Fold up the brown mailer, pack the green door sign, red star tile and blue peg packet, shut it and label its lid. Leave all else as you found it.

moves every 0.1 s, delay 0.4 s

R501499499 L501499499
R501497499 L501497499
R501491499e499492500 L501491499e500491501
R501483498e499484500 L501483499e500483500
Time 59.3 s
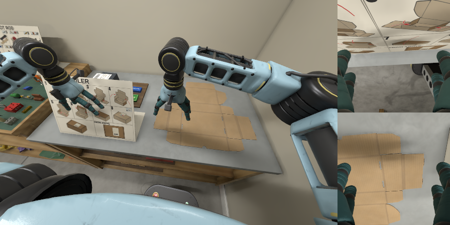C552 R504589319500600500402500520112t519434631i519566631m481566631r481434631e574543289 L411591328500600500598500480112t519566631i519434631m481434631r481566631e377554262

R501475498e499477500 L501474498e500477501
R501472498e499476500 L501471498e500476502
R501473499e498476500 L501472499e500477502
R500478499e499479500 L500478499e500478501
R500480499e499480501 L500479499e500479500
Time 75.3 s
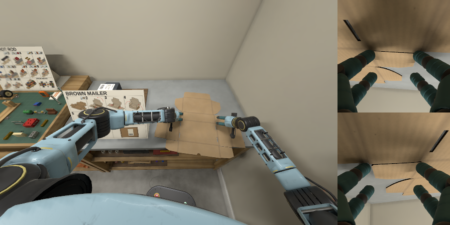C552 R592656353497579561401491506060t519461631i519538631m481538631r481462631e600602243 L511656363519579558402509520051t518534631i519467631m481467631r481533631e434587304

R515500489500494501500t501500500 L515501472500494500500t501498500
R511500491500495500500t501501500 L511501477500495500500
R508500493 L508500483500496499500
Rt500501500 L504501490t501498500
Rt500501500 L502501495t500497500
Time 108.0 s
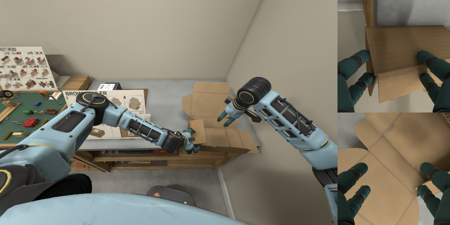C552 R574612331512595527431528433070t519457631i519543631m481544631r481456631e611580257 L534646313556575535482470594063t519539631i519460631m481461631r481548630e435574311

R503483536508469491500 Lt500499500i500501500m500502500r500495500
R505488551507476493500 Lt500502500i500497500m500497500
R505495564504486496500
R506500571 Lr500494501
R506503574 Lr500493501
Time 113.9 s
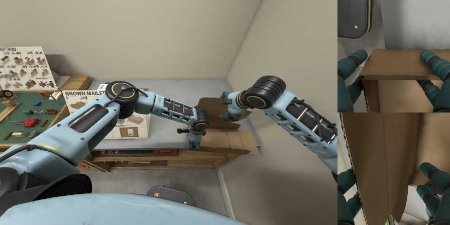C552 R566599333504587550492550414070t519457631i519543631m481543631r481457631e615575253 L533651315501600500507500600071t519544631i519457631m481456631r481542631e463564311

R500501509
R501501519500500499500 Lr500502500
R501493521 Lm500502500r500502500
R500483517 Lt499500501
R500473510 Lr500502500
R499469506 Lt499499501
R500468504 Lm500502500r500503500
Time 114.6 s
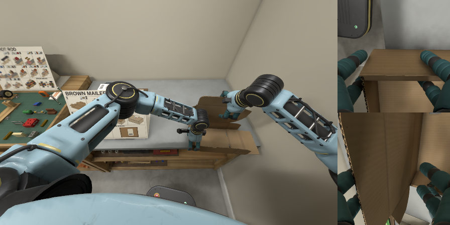C552 R566600336504587550493550414070t519457631i519543631m481543631r481457631e614575255 L533651315501600500507500600071t519543630i519457631m481456631r481542631e463564311

R499469503
R499478502
R499488500
Lt500498500
Lm500503500
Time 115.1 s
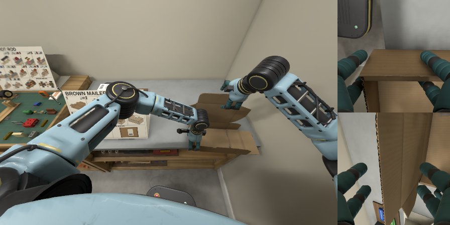C552 R567589341504587550493550414070t519457631i519543631m481543631r481457631e611571261 L533651315500600500507500600071t518544631i519457631m481457631r481543631e463564310

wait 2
L498503497500501501500
L497506496501501502500
L497508495502500503500
L497509495502500503500t500499500
L497509494502500504500m500500501
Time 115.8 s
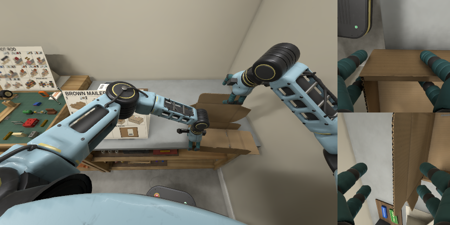C552 R567584342504587550493550414070t519457631i519543631m481543631r481457631e611569263 L533651315501600500507500600071t518543631i519457631m481457631r481543631e463564310

L496510494502500505500m500499500r500499500
L494510493502500507500m500498500
L493510493502500510500t500496501r500496501
L492510494501500512500r500495502
L492509495500500514500t499494501r500494502
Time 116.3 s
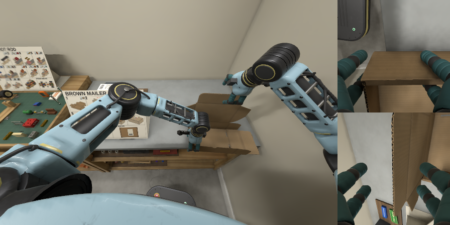C552 R567584342504587550493550414070t519457631i519543631m481543631r481457631e611569263 L533653314498600504508496600071t519544631i519457631m481459631r481547631e465565310

L492509496499499516500r500493502
L491509496499499517500t498494500r500493503
L492509496498499518500r500493503
L492509496498499518500t498495500r500492504
L493507497498499518500t497496500
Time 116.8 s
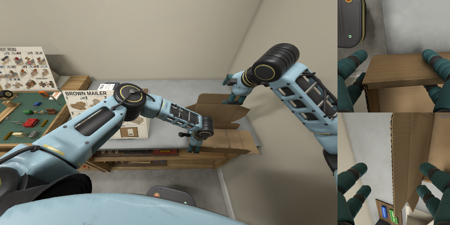C552 R567584342504587550493550414070t519457631i519543631m481543631r481457631e611569264 L532654313490599510509491599073t520545631i519457631m481457631r481547630e469565308

L494506496498499517500r500491503
L495506496r500491502e517517483
L496507496r500491501e508517488
L496508497498501502500r500491500e500514496
L497508497497501500500e497512498
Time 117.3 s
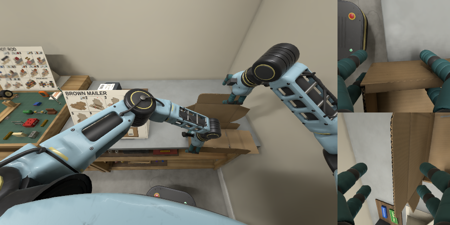C552 R567584342504587550493550414070t519457631i519543631m481543631r481457631e611569264 L530654313473596511510491599070t519543631i519457631m481457631r481545632e477567304

L497509497497501498500t500498501r500491500
L498508496496501497500t500499501
L498506497497501498500r500492499
Lr500493499
L499503497t501499500r500496499
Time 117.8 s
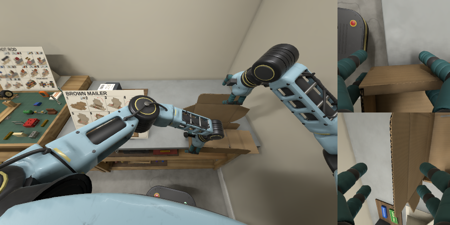C552 R567584342504587550493550414070t519457631i519543631m481543631r481457631e611569264 L530655313468594512510491599069t518541631i519457631m481457631r481544632e479571302

Lr500498499
Lr500500499
Rt500505500i500495500m500495500r500504500 L499503497498500501500t500494500i500505500m500505500r500497500
Rr500510500 L500502494498499496500t500489499i500517499m500517499r500483498
Rt500505500i500495500m500495500r500504500 L501501490497498491500t500475496i500537492m500537492r500464490
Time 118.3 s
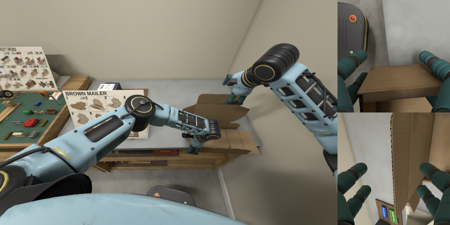C552 R567584342504587550493550414070t519457631i519543631m481543631r481457631e611569263 L530656313472596511509491599070t518542631i519457631m481457631r481538631e476571303

Rt500505500i500495500m500495500r500505500 L501498490497498487500t500471493i500542486m500544486r500457483
Rt500505500i500495500m500495500r500504500 L500494492496499486500t500485496i500523492m500529491r500475490
R498499499t500503500i500495500m500495500r500505499 L500491494496499485500t500499500i500500501m500502499r500499501
Rt500512498i500481497m500481497r500520496 L500489496496500485500t500518505i500471509m500474506r500532509
Rt500505499i500493499m500493499r500507499 L501479498497500489500t500522505i500467509m500463506r500543508
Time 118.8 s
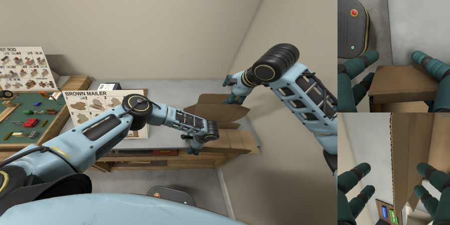C552 R567584342504587550493550414060t519462631i519538631m481538631r481463631e610569263 L530657310479597509507493600029t518525629i519480628m481477629r481517627e473571304

Rt500499500i500502500m500503500r500497500 L500480499m500472504r500533505
Li500487501m500489501r500512500
Rt500496501r500493501 Lm500501500r500499499
L499499499m500503500
hold
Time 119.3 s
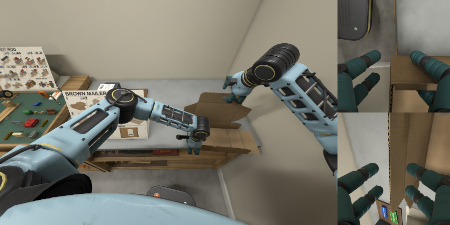C552 R567584342504587550493550414037t519472630i519525630m481525630r481476630e611569263 L532651309499600504505496600047t518533631i519471631m481465631r481535632e461569310

hold
L498495499r500499500
R498499498 L498488498
L498477498501500499500
L498466499
L492469508495500500500
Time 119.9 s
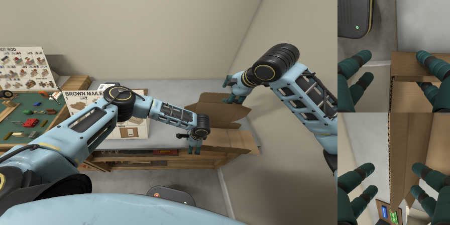C552 R567584342504587550493550414049t519467631i519532631m481533631r481468631e611569263 L532649309500600503505497600060t518538631i519462631m481462631r481539631e460568310

L484481522487500501500
L482496525486500501500
L488506517491500500500
L495511505
L499513499499500500500
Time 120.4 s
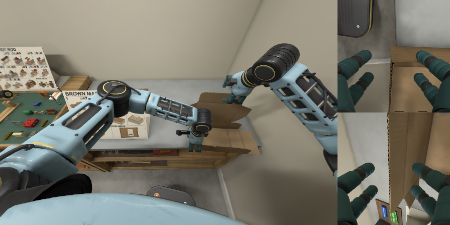C552 R567584341504587550493550414049t519467631i519532631m481533631r481467631e611569263 L531639309500600503505497600060t518538631i519462631m481462631r481539631e457563312

L499511498
R499499499
hold
Lr500499502
L499499499
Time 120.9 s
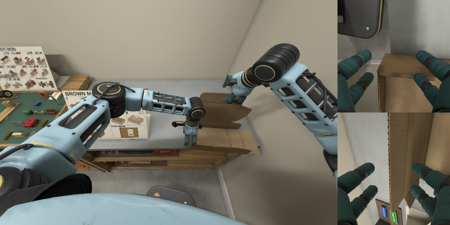C552 R567584341504587550493550414049t519467631i519532631m481533631r481467631e611569263 L527640315500599490505510599060t518538631i519462631m481462631r481538630e453566312

L499487498r500500503
L505482501498490500500e502492501
L513483505499473498500e506492501
L519490508499460496500r500500499
L522494511499454495500r500500499
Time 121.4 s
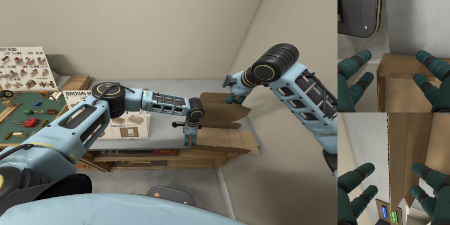C552 R567584342504587550493550414049t519467631i519532631m481533631r481467631e611569263 L527641316501600491505509600060t518538631i519462631m481462631r481538630e453566313

L523496512500452495500
L523496512500452495500
L524496511500452494500e511499498
L524496511500452494500e512499497
L524498510501452494500
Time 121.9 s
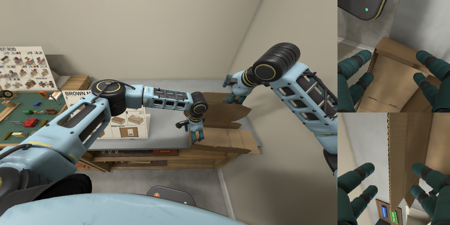C552 R567584341504587550493550414049t519467631i519532631m481533631r481467631e611569263 L533635318508599491465511593060t518538631i519462631m481462631r481538631e454564313

L523501511501452495500
L519517509501460495500
L513538505501473496500
L502542502501486498500
L492527500
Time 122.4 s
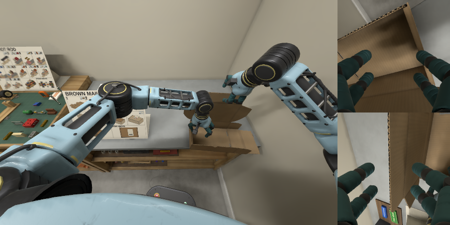C552 R567584341504587550493550414049t519467631i519532631m481533631r481467631e611569263 L544634324518598501412516544060t518538631i519462631m481462631r481538631e460564311

L482510500e485502504
L473502500e475498508
L468500501e470496509
L465500501e468496508
L465500501e469495507
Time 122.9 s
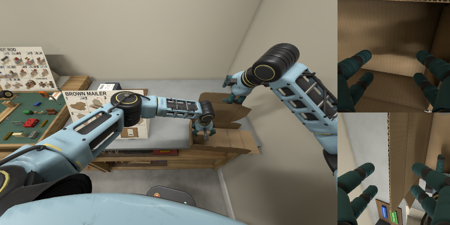C552 R567584341504587550493550414049t519467631i519532631m481533631r481467631e610569263 L549646327520597509402520506060t518538631i519462631m481462631r481538631e465571308

L465500500
L466500500
L466499501
L465500501
L465500501
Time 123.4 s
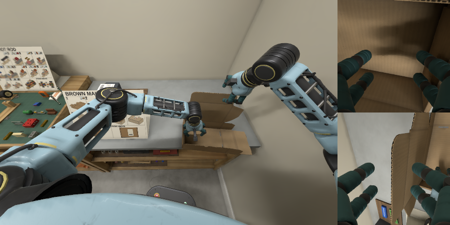C552 R567584341504587550493550414049t519467631i519532631m481533631r481467631e611569263 L536646328521597510402520507060t518538631i519462631m481462631r481538631e452569312

L473500500r500501500
L484500500
L494500499
hold
hold
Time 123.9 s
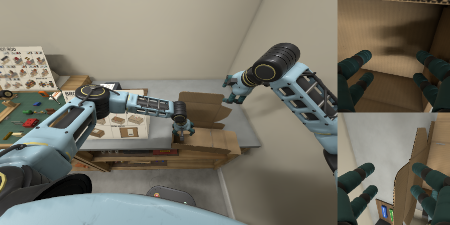C552 R567584341504587550493550414049t519467631i519532631m481533631r481467631e611569263 L521646328521597510402520507060t518538631i519462631m481462631r481537631e438568312

hold
hold
hold
L498499498
hold
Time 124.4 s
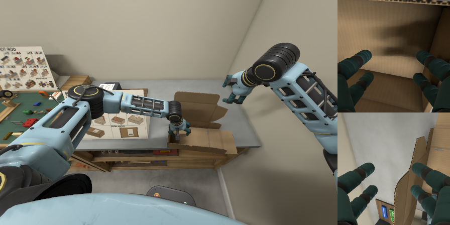C552 R567584341504587550493550414049t519467631i519532631m481533631r481467631e611569263 L517646328521597510402520507060t518538631i519462631m481462631r481538631e434568312

hold
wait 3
B499502500
B499503500
B499505500
B498506500
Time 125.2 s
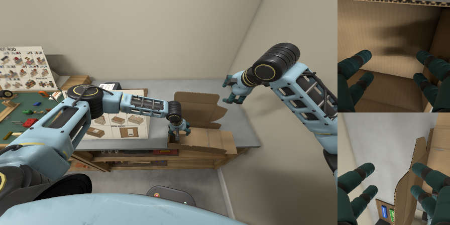C552 R567584341504587550493550414049t519467631i519532631m481533631r481467631e611569263 L517646328521597510402520507060t518538631i519462631m481462631r481538631e434567312

B497507500
B497508500
B497509500
B497510500
B497510500
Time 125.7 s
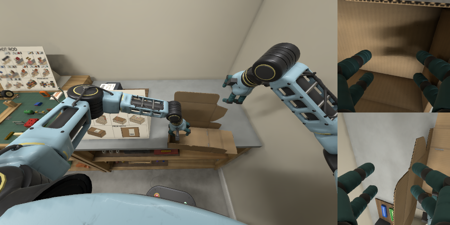C552 R567584341504587550493550414049t519467631i519532631m481533631r481467631e611569263 L517646328521597510402520507060t518538631i519462631m481462631r481538631e434567312

B497510500
B497509500
B497508500
B497508500
B497507500
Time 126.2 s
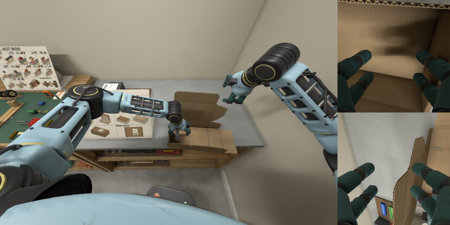C552 R567584341504587550493550414049t519467631i519532631m481533631r481467631e611569263 L517646328521597510402520507060t518538631i519462631m481462631r481538631e435567312

B498505500
B499504500
hold
hold
hold
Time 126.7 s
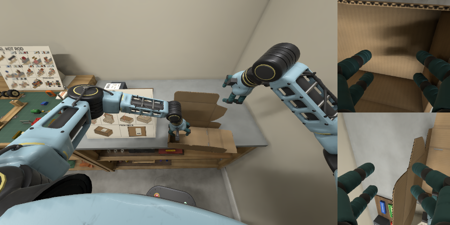C552 R567584341504587550493550414049t519467631i519532631m481533631r481467631e611569263 L517646328521597510402520507060t518538631i519462631m481462631r481538631e434567312

L500499499
hold
hold
hold
R515509480494500501500 L508501504496502509500
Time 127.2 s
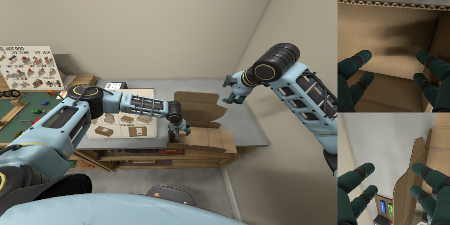C552 R567584341504587550493550414049t519467631i519532631m481533631r481467631e611569263 L517646328521597510402520507060t518538631i519462631m481462631r481538631e434567312

R530520462488501501500 L516504508493504517500
R534535450485501501500 L519510507492504518500
R527546449484501502500 L514518503495503513500
R514555451484501502500 L504525501498502507500
R505559454484501501500 L497527501
R501562455484501501500 L495522500
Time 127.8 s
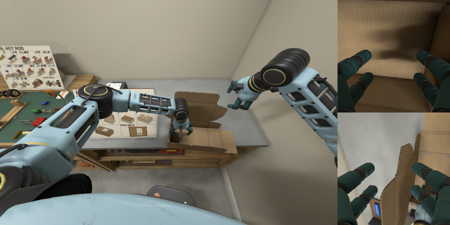C552 R573588333504590542492543410049t519467631i519532631m481533631r481467631e615569258 L520647330509600504401508509060t518538631i519462631m481462631r481538631e442567312

R502563457485500501500 L497515500
R501566462487500501500 L499510499
R499568470490500501500 L500509499
R495571482 L499509499
R493569493497500500500 L498511499
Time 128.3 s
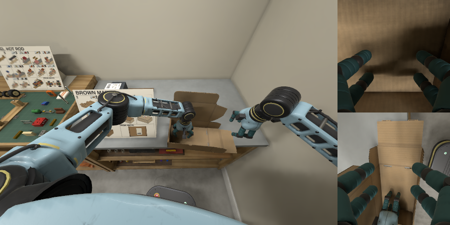C552 R578614312502598520490520403049t519467631i519532631m481533631r481467631e621572241 L521658331499600500401499511060t518538631i519462631m481462631r481538631e454573310

R494549499 L498512499i500498500m500499500
R496524501
hold
Li500497501
Lm500498501
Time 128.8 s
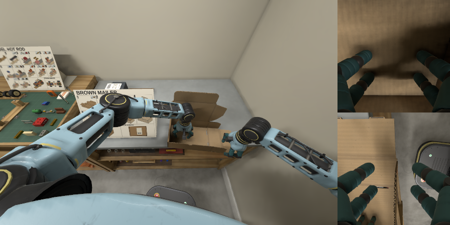C552 R577645303501600508490508401049t519467631i519532631m481533631r481467631e620580236 L522659332500600501401500511059t518538631i519463631m481463631r481538631e454575311

Lr500499501
hold
R500500502 Li500496502
R500500503 Lm500497501
Lt501499501r500499500
hold
Li500496501
L499512499500499501500i500496501
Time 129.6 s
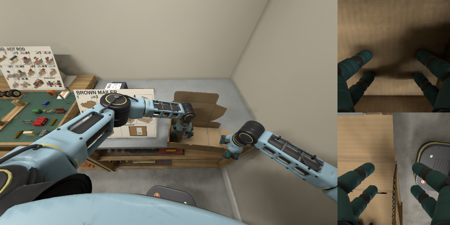C552 R577648304501600509490509401049t519467631i519532631m481533631r481467631e619582237 L522659332500600501401500511059t518538631i519463631m481463631r481538631e455575311

Li500495501
R502502507500501500500
R505507518
R506508529
R503506535
R497502537 Lm500496501
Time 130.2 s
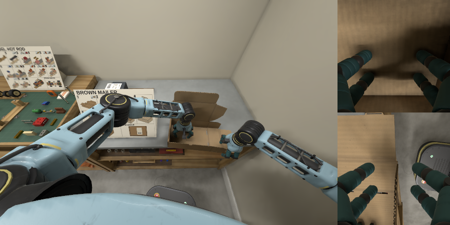C552 R577648304501600509490509401049t519467631i519532631m481533631r481467631e619582237 L522659332500600500401500511059t519538631i519463631m481463631r481538631e455575311

R489500536m500499500 Lt500500501i500494501
R481500532501501503500
R474501527501501509500m500497500
R469502519502500512500m500496500 Lm500496500
R466502511502500513500 Li500493501r500501500
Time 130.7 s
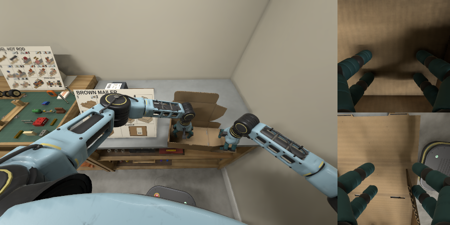C552 R578651315501600508489508401049t519467631i519532631m481535631r481467631e614586245 L522659332500600500401500511059t519538631i519463631m481463631r481538631e455575311

R465502501502500510500m500496500
R465501491
R471501488 Lt501500500
R483500492
R502500501 Li500492500
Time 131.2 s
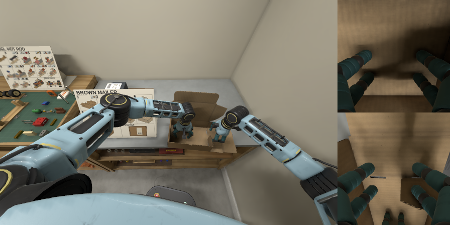C552 R567651326489599509488508401049t519467631i519532631m481534631r481467631e607590253 L522659332500600500401500511059t518538631i519463631m481462631r481538631e455575311

R521500510m500501500 Lm500496500
R536500512500500497500m500502500 Lm500496500
R543498508500500492500
R545497504501500489500m500502500 Lm500496501
R546497504503501489500 Li500492501
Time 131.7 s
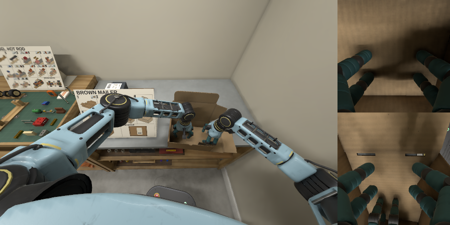C552 R557651323484598510487508401049t519467631i519532631m481530631r481467631e606592253 L522659332500600500401500511059t519538631i519463631m481462631r481538631e455575311

R545497508505501491500 Lt500501501
R544498512507500493500
R538499520510500494500
R528502530514500495500
R513503530514500497500 Li500491501
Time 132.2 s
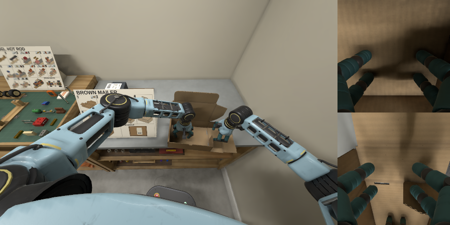C552 R575650327494599512488511401049t519467631i519532631m481532631r481467631e610588252 L522659332500600500401500511059t519538631i519462631m481462631r481538631e455575311

R498504520
R487504508 Lm500495501
R482504502
R483503495
R488502484499500500500 Lt501502500
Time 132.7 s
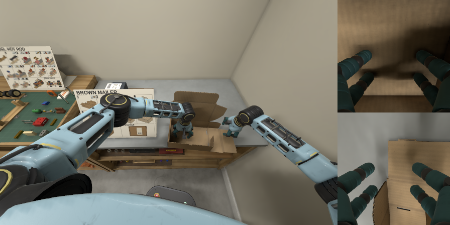C552 R590650336503596527489527404049t519467631i519532631m481533631r481467631e612586250 L522659332500600500401500511059t518538631i519463631m481462631r481538631e455575311

R490501475498500500500 Li500491501
R487501471496500500500
R482501474496500501500
R476502477495500502500 Li500490500r500499500
R473502482495500505500
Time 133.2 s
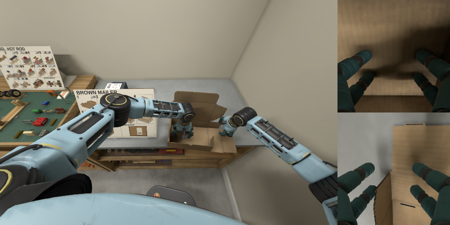C552 R584651336503595530489530405049t519467631i519532631m481533631r481467631e611588250 L522659332500600500401500511059t519538631i519462631m481462631r481538631e455575311

R470501486495500508500
R469501492496500511500
R469502498498499513500r500502500 Lt500502501
R469502505499499511500
R469502511 Li500496501r500499501
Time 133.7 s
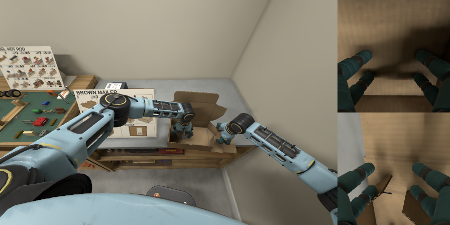C552 R576652325501597525488525404049t519467631i519532631m481533631r481466631e613588246 L522659332500600500401500511060t519538631i519462631m481462631r481538631e455575311

R471501517500500503500r500502500 Li500497501
R474501523m500501500 Li500498500m500493500
R482501522 Li500499500
R490500514 Lt500501501
R497492504r500499500 Li500501501m500493501
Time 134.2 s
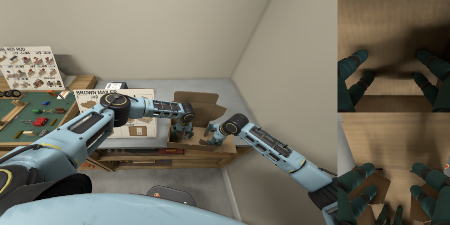C552 R562652324486597522486520403049t519467631i519532631m481533631r481467631e609591248 L522659332500600500401500511065t519539631i519458631m481463631r481538631e455575311

R501477498 Li500502501
R503463495r500498500 Lt500501500i500503501r500501500
R504457494 Li500504501
R503464495r500498500
R502479497 Lt500499500i500505501
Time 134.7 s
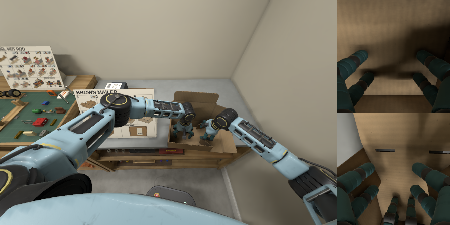C552 R555652331485596522485519403049t519467631i519532631m481533631r481469631e603593255 L522659332499600500401499511065t519538631i519457631m481463631r481538631e455575311

R501492499 Li500506500m500492500
hold
Li500507500
Li500508501m500492501
Li500509501m500491501
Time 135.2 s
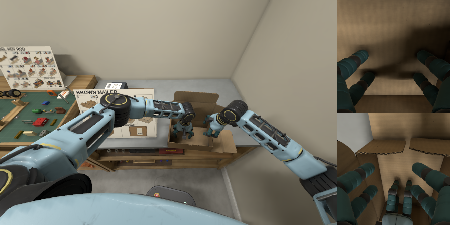C552 R556637329485596522485520403049t519467631i519532631m481533631r481467631e608589254 L522659332500600500401500511065t519539631i519458631m481463631r481538631e455575311

Li500510501
Li500510500r500499500
R500501501 Lt500498501i500511500
Li500512499
hold
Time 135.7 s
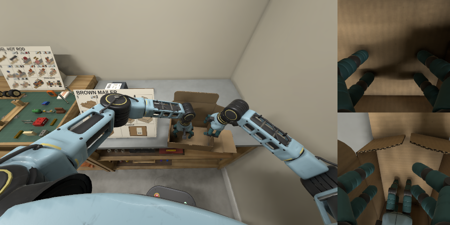C552 R556636329485596522485520403049t519467631i519532631m481533631r481467631e608588254 L522659332500600500401500511065t519539631i519458631m481463631r481538631e455575311

Lt500497500i500511499
Li500507500
Li500503500
Re493512496 Li500501500r500501500
Re484524493 Li500500501
Re477533490 Li500499501
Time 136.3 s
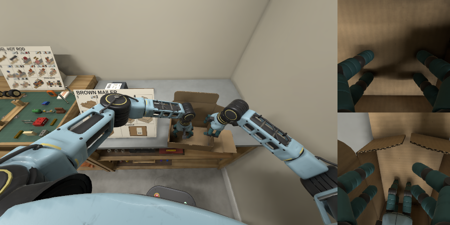C552 R556636329485596522485520403049t519467631i519532631m481533631r481467631e608588254 L522659332500600500401500510056t518538631i519467631m481461631r481538631e455575311

Re472534490 Li500498501m500493500
Re468534490 Lt501498501i500497501
R509500493500500498500t500490500i500511500m500510500r500490500 Li500495501
R525497480501500494500e505507477 Li500494501m500494500
R539493469501500491500e524495467 Lm500495501r500502501
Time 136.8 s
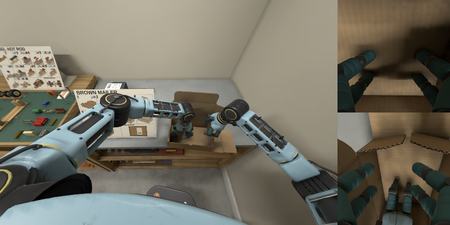C552 R556636329485596522485520403049t519467631i519532631m481533631r481467631e604595253 L522659332500600501401500510054t518538631i519468631m481461631r481537631e455575311

R546492463501500491500i500504500e531489462 Lt500499501i500493502
R547492461501500491500e533483459 Li500492502m500496501
R547493461501500491500e533478455 Li500491502
R539503459503501491500e530474448 Li500489501
R524519457508501493500e524472439 Lt500499500i500488501
